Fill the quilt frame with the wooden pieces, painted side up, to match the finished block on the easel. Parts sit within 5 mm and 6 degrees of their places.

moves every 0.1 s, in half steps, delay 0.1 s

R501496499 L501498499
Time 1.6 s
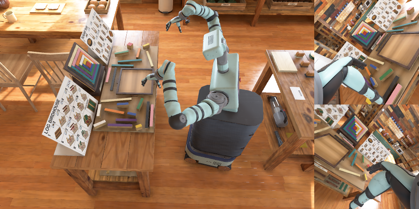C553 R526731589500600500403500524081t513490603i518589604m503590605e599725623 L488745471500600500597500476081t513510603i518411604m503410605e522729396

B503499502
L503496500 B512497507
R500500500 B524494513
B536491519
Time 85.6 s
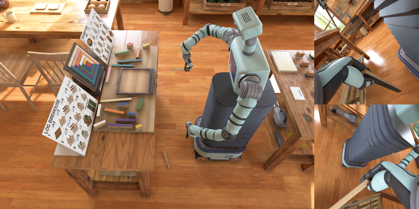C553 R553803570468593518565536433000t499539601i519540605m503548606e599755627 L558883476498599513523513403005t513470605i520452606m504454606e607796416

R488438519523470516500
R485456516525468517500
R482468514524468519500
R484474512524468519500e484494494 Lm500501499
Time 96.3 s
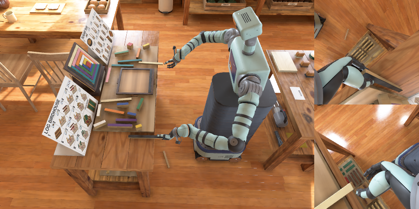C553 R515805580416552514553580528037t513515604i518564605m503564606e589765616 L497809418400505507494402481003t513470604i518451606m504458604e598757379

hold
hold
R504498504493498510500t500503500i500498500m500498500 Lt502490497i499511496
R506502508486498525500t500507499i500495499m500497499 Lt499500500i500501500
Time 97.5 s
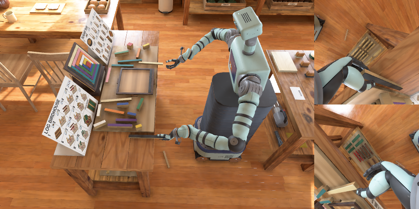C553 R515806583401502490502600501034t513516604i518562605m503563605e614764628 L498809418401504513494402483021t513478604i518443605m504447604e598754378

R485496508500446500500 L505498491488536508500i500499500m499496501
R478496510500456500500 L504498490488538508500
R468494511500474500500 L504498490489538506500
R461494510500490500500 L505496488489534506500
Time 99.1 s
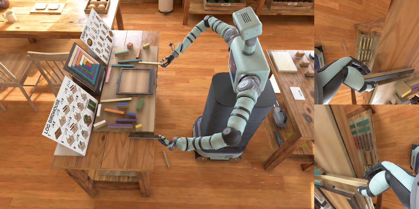C553 R504806585414500450500600500024t513521604i518558605m503557605e597740632 L499809415420500560500400500022t513478604i518442605m503445606e587734377

Rt500504500i500496500m500495500 Lt500496500i500504500m500506499
Rt500504500i500496500m500495500 Lt500496500i500504500m500506499
Rt500504500i500496500m500495500 Lt500496500i500504500m500506500
Rt500504500i500496500m500495500 Li500504500m500501500
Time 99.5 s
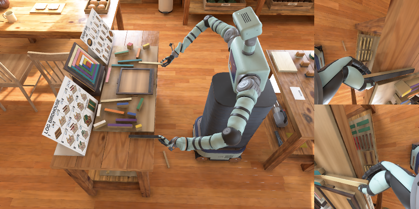C553 R504806585414500450500600500014t513526604i518553605m503551605e597740632 L499809415420500560500400500012t513474605i518447605m503451605e587734377

Rt500504500i500495500m500495500 Lt500501500i500505500m500499500
Rt500499500i500495500m500500499 Li500505500
Rt500505499i500498499m500498499 Lt500494498i500502499m501504498
Rt501515495i499493497m501495497 Lt501483494i500506497m501507497
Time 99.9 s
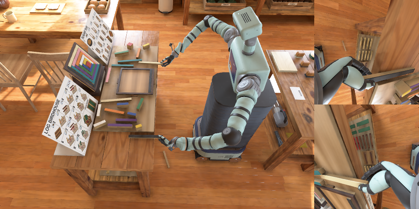C553 R504806585414500450500600500011t513526605i518549606m503549606e597740632 L499809415420500560500400500012t513475605i518451606m503451606e587734377

Rt502524491i499489495m501492497 Lt503475490i499511495m501509496
R503496500t503525489i499486494m501491496 Lt503475490i499513494m500509496
R503492500 L503492500m500510496
R503484500t502523490m500490496 L503484500
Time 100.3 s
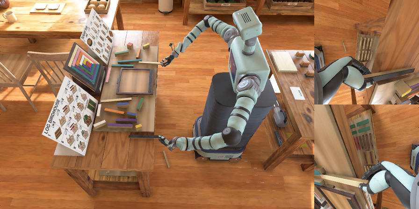C553 R504805585414500450500600500007t513529604i518549605m504548605e597740632 L499809415420500560500400500007t513471604i517451605m503452605e587734377

R503474500i499485494 L501474501i500514494
R503464500 L503464500t502477490
R503454500 L503454500
R501452501t501520492i498488495m501492496 L503452500
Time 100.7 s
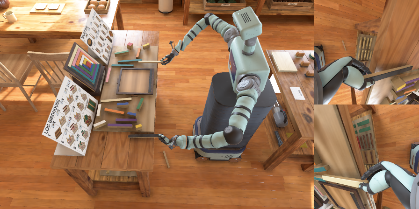C553 R504800585414500450500600500006t514529604i519548605m503548606e597736632 L499803415419500559500400500007t514472604i519451605m503452605e588730377

R503470500t501516494i498491497m501493497 L501468501
hold
Ri498491496
R500496500i498490496
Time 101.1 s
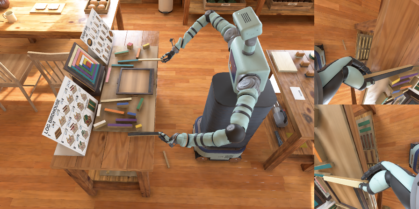C553 R505795585414500450500600500007t514529604i519549605m503548606e597730633 L499798416420500559500400500007t514472604i519451605m503452606e588725376

L503496500
hold
R503500500 L503500500
R503516500 L501516501
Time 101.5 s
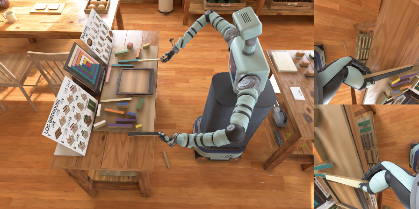C553 R504794585414500450500600500007t514529604i517550605m503547606e597730633 L499798415420500560500400500007t514472604i519451605m503452606e589725376

R503532500 L500534500
R503538500 L501540501
R503534500 L503534500500500500500
R503526500 L503524500
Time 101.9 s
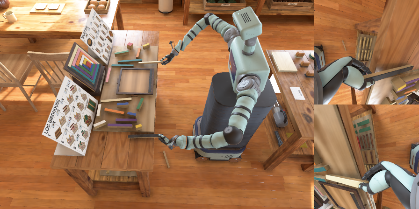C553 R504802585414500449500600500007t514529604i517550605m503547606e597735632 L499805416420500560500400500007t514472604i519451605m503452606e588731377

R503516500t499516494 L503516500
hold
hold
Lt501477490m501511494
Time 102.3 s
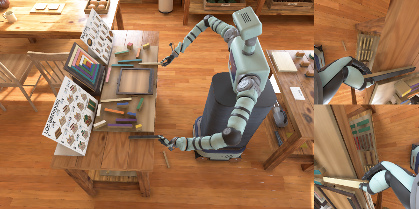C553 R504805585414500450500600500007t513529604i517549605m503548606e597739632 L499809415420500560500400500007t514471604i519451605m503452606e587735377

hold
Rt500512496i500492497m500495497 Lt500482493i498510496m500508496
Rt500504499i500497499m500498499 Lt500494498i499503499m500503499
Rt500499500i500501500m500501500 Lt500501500i500499500m499500500
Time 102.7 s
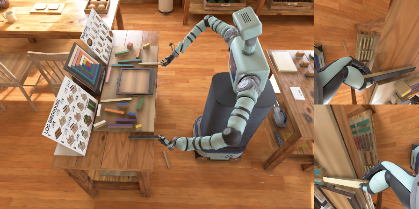C553 R504805585414500450500600500007t513529604i517550605m503548606e597739632 L499809415420500560500400500008t514472604i519451605m504452606e587734377

Rt500499500 Lt500501500i501499500m500499500
Rt500499500i500502500m500502500 Lt500501500i501498500m500498500
Rt500498500i500502500m500502500 Lt500502500i501498500m500497500
Rt500494500i500506500m500507500 Lt500505500i500494500m500493500
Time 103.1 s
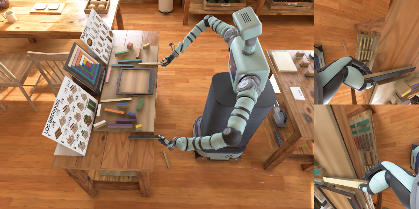C553 R504805585414500450500600500011t513527605i517552605m503550606e597739632 L499809415420500560500400500012t514474604i519449605m504450606e587734377

Rt500492500i500508500m500509499 Lt500507500i499492500m500491499
Rt500495500i500505500 Lt500505500i498494500
Lt499502500
Lm500499500
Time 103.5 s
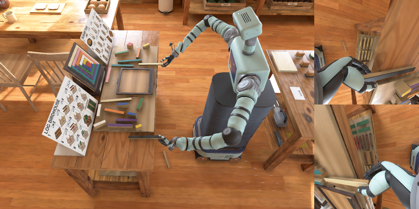C553 R504805585414500450500600500025t513520605i517558605m503558605e597739632 L499809415420500560500400500026t513480605i518442605m504442605e587734377

hold
Ri501500500
hold
R503498500
R503500500 L501498501
hold
R501500499
hold
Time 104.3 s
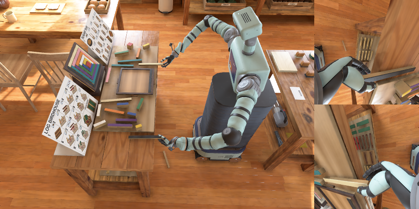C553 R504805585414500450500600500026t513520605i518558605m503559605e597740632 L499809415420500560500400500026t513480605i518442605m504441605e587735377

hold
hold
R503498497500490500500 L504498498500496500500
R503498494500482500500 L503498497500492500500
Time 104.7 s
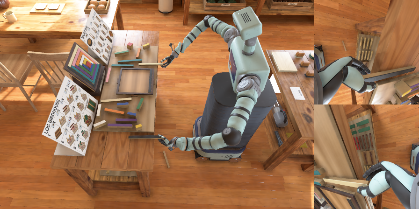C553 R504806585414500449500600500026t513520605i518558605m503559605e597740632 L499809415419500559500400500026t513480605i518442605m504441605e587735377

R501496499500486500500
L503498500500498500500
hold
hold
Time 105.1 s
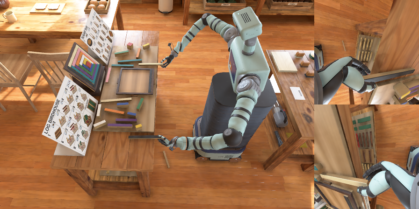C553 R504806584419500442500600500026t513520605i518558605m503559605e593735630 L499809415418500557500400500026t513480605i518442605m504441605e588736377

Rt500503500i500497500m500497500 Lt500497500i500502500m500503500
Rt500505500i500495500m500495500 Lt500494500i500504500m500505500
Rt500505500 L500498500m500505500
Rt500505500i500495500m500495500 Lt500495500i500504500m500505500
Rt500504500i500495500m500495500 Lt500495500i500504500m500505500
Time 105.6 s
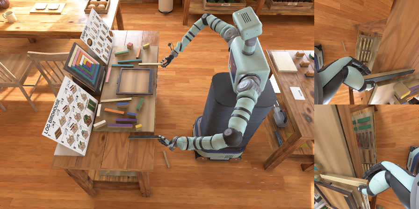C553 R505806584419500442500600500018t513524605i518554605m503555605e592735630 L499809415417500557500400500018t513476605i518445605m504445605e588736377

Rt500504500i500495500m500495500 L503496500t500495500i500504500m500505500
Rt500504500i500495500m500495500 Lt500501500i500504500m500505500
Rt499500500i500499500m500495500 Li500504501m500501500
Rt500506498i499496498m501499499 Li500504500
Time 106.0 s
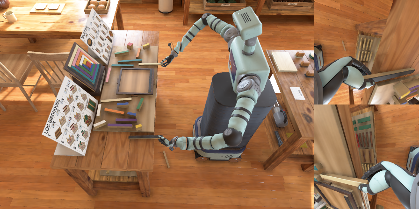C553 R505806584419500442500600500011t513527605i518550606m503550606e592735630 L499809415417500557500400500011t513473605i518449605m504450606e588736377

Rt501515494i499491496m501497497 Li500505500
Rt502524490i499486494m501494496 Lt500498500i500505500m500501500
R503496500t503524490i499485494m500492497 Lt501488497i499506498m500504499
R503492500m500492497 L501492501t502479493i499511495m500507497
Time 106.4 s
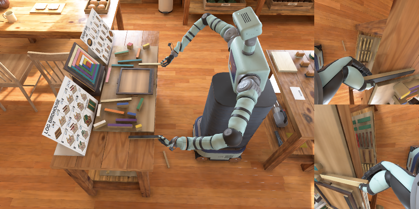C553 R504806584419500442500600500008t513529604i518549605m504550605e592735630 L499809415417500557500400500012t513476605i518452606m504450606e588736377

R503486500 L501486501t503473489i499515492m500508496
R503480500 L503480500t503475489i499516492
R503478500i499484493 L503476500i498517492m501508496
R503484500 L501482501i497516493
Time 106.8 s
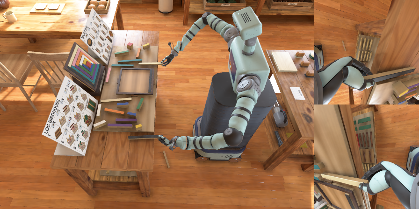C553 R505803584419500442500600500007t513529604i518549605m503549605e593733631 L499807415417501556500400500008t513473604i519453605m503452605e589734377

L503492500
hold
hold
L501506501
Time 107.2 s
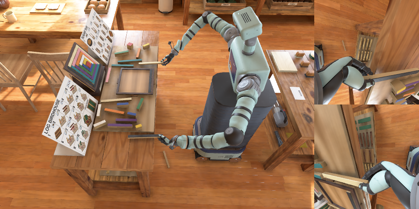C553 R505802584419500442500600500007t513529604i517549605m503549605e593731631 L499805415417501556499400500007t513473604i522454605m504452605e589732376

L501516501
L503516500
L503510500
Lt504475490
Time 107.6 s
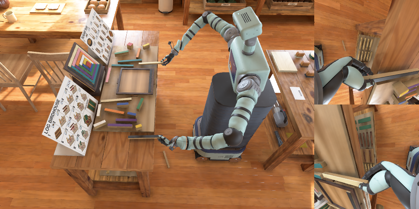C553 R505802584419500442500600500007t513529604i517549605m503549605e593731631 L499808415418500557500400500007t512473604i522454605m505452605e589735377

hold
Rt501523490
hold
Lt504480493i495513494m500507497
